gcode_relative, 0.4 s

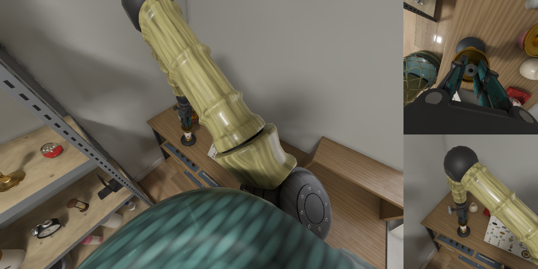R 712 -389 187, 1 0 -100, 27 -96 0, 24. Base. Head -39 50. Camera 111 -48 877, 50 -40 -76, -62 -78 0

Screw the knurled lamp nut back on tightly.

G91 G1 X-0.7 Y0.7 Z0.0 A0.0 B-0.4 C8.2 S37.3
